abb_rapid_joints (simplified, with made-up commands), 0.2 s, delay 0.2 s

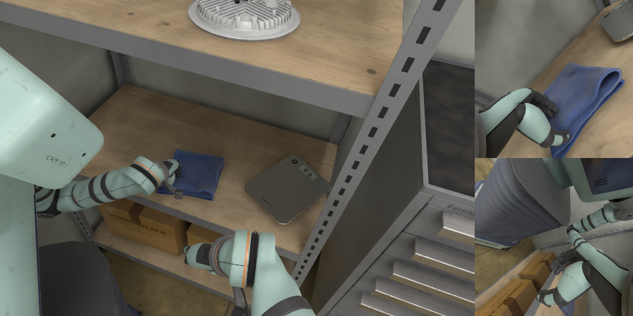R joints 102 60 -79 126 -90 57 100, 418 -21 154, 29 19 -94, -74 67 -9, 41, tips 12 13 104, 18 66 105, 3 66 106. L joints 14 19 -12 136 23 -136 114, 432 296 26, 8 9 -99, -60 -79 -12, 34, tips 13 -16 104, 17 -63 105, 4 -62 105. Torso joints 71. Camera 325 -264 752, 32 59 -74, 91 -42 6
T_ROB_R: MoveAbsJ [101.9,60.0,-79.1,125.7,-90.3,56.7,100.3], v10, fine, tool0;
T_ROB_R: g_MoveTo 40.6;
T_ROB_R: Set_thumb [12.5,12.6,104.5];
T_ROB_R: Set_index [17.9,65.9,105.0];
T_ROB_R: Set_middle [3.2,65.7,105.5];
T_ROB_L: MoveAbsJ [14.3,19.4,-12.2,135.9,23.5,-136.2,113.9], v10, fine, tool0;
T_ROB_L: g_MoveTo 33.8;
T_ROB_L: Set_thumb [12.7,-16.1,104.1];
T_ROB_L: Set_index [17.3,-62.6,105.5];
T_ROB_L: Set_middle [3.6,-62.4,105.0];
Set_torso [71.4];

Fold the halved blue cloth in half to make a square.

T_ROB_R: g_MoveTo 40.5;
T_ROB_R: Set_thumb [12.6,12.7,104.5];
T_ROB_R: Set_index [17.9,66.0,105.0];
T_ROB_R: Set_middle [3.8,65.8,105.7];
T_ROB_L: MoveAbsJ [14.1,19.7,-12.2,135.6,23.3,-135.4,113.9], v10, fine, tool0;
T_ROB_L: g_MoveTo 34.2;
T_ROB_L: Set_thumb [12.9,-15.6,104.2];
T_ROB_L: Set_index [17.3,-62.1,105.1];
T_ROB_L: Set_middle [3.5,-62.3,105.0];
